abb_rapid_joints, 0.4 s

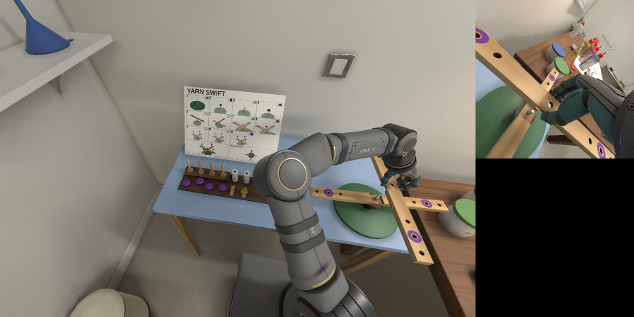R joints -44 56 -94 109 36 51 34, 413 -245 178, 0 0 -100, 0 -100 0, 31, tips 13 17 105, 18 61 105, 3 61 105. Torso joints 514. Base. Camera 16 172 683, 64 11 -76, 17 -99 0
MoveAbsJ [-44.3,56.1,-94.4,108.7,36.4,51.1,34.4], vmax, fine, tool0;
g_MoveTo 30.9;
Set_thumb [12.5,17.4,104.6];
Set_index [17.8,60.5,105.3];
Set_middle [3.5,61.2,105.0];
Set_torso [514.2];
Set_base [0.0,0.0,0.0];

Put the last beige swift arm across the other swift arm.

MoveAbsJ [-44.1,57.1,-88.3,113.9,40.3,41.7,33.8], vmax, fine, tool0;
g_MoveTo 16.4;
Set_thumb [13.9,34.1,100.7];
Set_index [17.4,49.2,102.4];
Set_middle [3.6,55.6,103.3];
Set_base [-0.1,-0.1,0.0];
